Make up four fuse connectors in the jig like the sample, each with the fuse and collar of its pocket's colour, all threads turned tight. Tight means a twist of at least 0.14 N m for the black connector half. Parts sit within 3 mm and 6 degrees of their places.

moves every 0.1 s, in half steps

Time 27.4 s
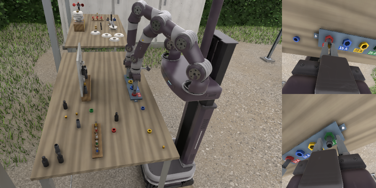C536 R494691579499600500518500598047e508565574 L507684520501600500480500598010e534566499

R503474499500484500500 L492472482501500503521
R501462498500480500500 L480468458
R502456497500480500500 L467472437
R501462498500480500500 L456484419
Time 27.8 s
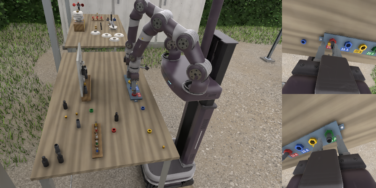C536 R494684579499600500505500600047e512559572 L503679512499600500480499598031e533561492

R503474499500480500500 L453494410
R503486499500480500500 L450500407
R501492498500482500500 L447504407
R500496500500490500500 L447504407
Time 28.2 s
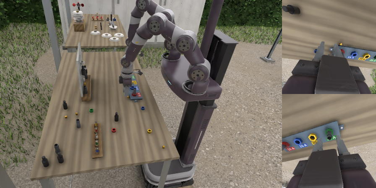C536 R494681579499600500490500599047e514557572 L492678493500600501480499598031e527562480

R501498498500496500500 L450504407
R503498499 L451504405
L451506405
L448506406497500501500
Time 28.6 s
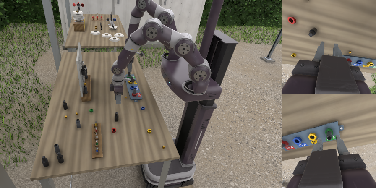C536 R494680579499600500488500599047e514557572 L480680473500600501480499598031e521565468

L448504406
L450504407
L450504407
L450506407
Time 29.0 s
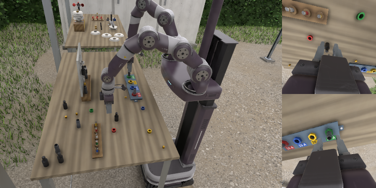C536 R494680579499600500488500599047e514557572 L469681454500600501480499598031e516572456

L450506407
L454508416
L460510426
L470512444
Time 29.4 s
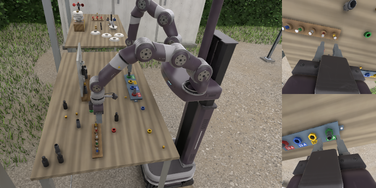C536 R494680579499600500488500599047e514557572 L459683436500600501480499598031e512581446

L480512463
L489510480
L496506491
L500504496
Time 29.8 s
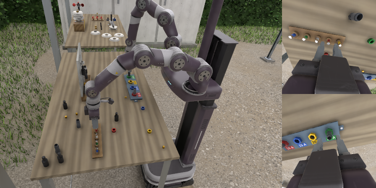C536 R494680579499600500488500599047e514556572 L456685430500600500480500598031e511586443

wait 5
L502498501
hold
hold
hold
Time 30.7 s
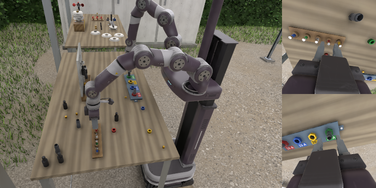C536 R494680579499600500488500599047e514557572 L456686430500600500480500598031e511587443

L506512501
L508526502
L506534501
L503534499
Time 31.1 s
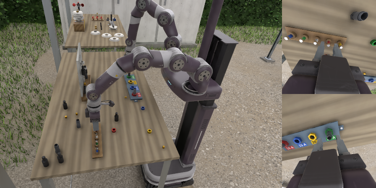C536 R494680579499600500488500599047e514557572 L456690431500600500480500598031e510590443

L503524499
hold
hold
L502498501500500500469
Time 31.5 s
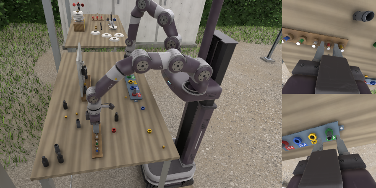C536 R494680579499600500488500599047e514557572 L456694431500600500480500598031e510592442

hold
hold
hold
L503496499
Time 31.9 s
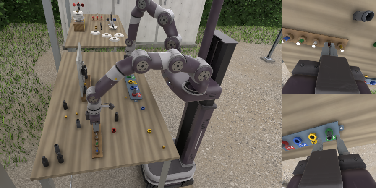C536 R494680579499600500488500599047e514557572 L456694431500600500480500598009e509592443

L503480499
R502498501 L503460499
L504436500
L506422506
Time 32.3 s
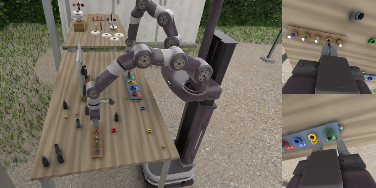C536 R494680579499600500488500599047e514557572 L456684431499600500480500598009e511586443

L519420527
L534430554
L544452576
L551474587
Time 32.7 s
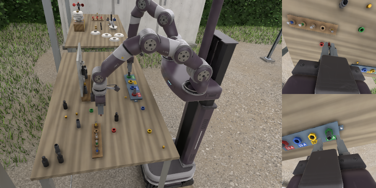C536 R494680579499600500488500599047e514557572 L463671443499600500480500598009e517571449

L557492593
L556500595
L556502595
L556502595
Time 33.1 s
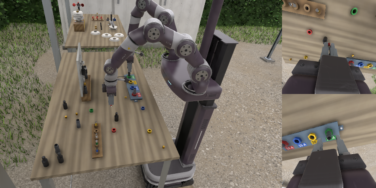C536 R494680579499600500488500599047e514557572 L475671463500600499480501598009e522563460

L556502595
L556502595
L556504595
L556504595
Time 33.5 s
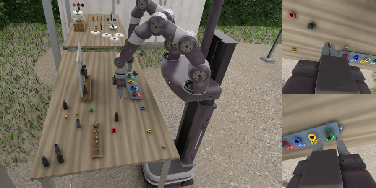C536 R494680579499600500488500599047e514557572 L486672484500600499480501598009e527559472

L556502595
L559502594
L556504595
L557506593
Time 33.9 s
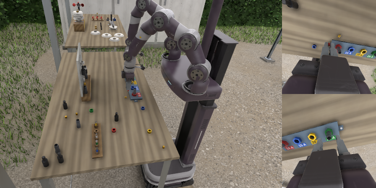C536 R494680579499600500488500599047e514557572 L498673504500600499480501598009e533558484

L552506586
L545508574
L534510557
L525510537
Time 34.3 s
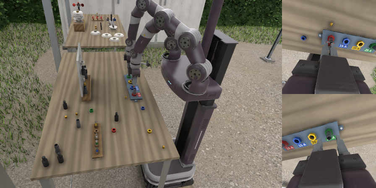C536 R494680580499600500488500599047e514557572 L506675518500600499480501598009e537559494

L515510522
L508508509
L505504503
hold
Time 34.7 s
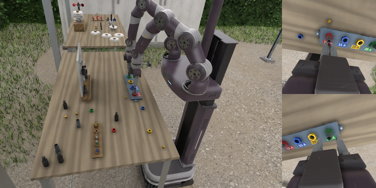C536 R494680579499600500488500599047e514557572 L507676520500600500480500598009e538560496

L503500499
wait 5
L502498497
hold
hold
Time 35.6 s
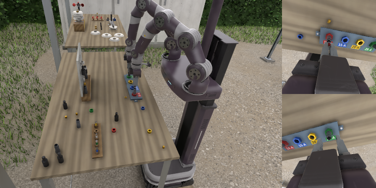C536 R494680579499600500488500599047e514557572 L507676520500600500480500598009e538560496

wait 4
L503504499
L504510500
L503516499
L503518499
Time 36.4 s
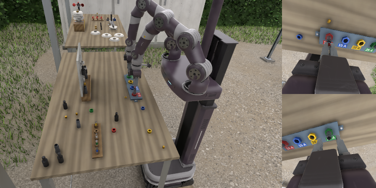C536 R494680579499600500488500599047e514557572 L507678520500600499480501598009e537562497

L503518499502500501500
L503518499
L501518498
L501516498
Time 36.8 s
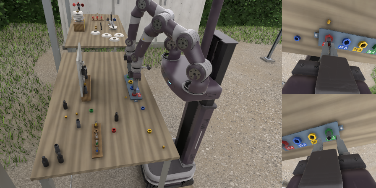C536 R494680579499600500488500599047e514557572 L507683520500600500480500598009e535565498

hold
L503502499
hold
hold
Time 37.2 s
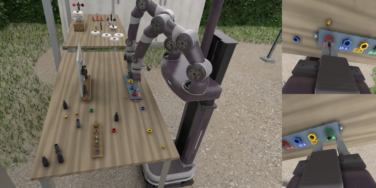C536 R494680579499600500488500599047e514557572 L507684520500600500480500598009e535566499

L501498498500500500516
hold
hold
L504496498
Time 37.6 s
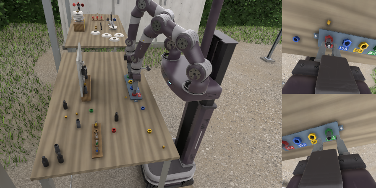C536 R494680579499600500488500599047e514557572 L507684520500600500480500598025e535566499

L504480498
L504460498
L505438491
L505426480500500500509
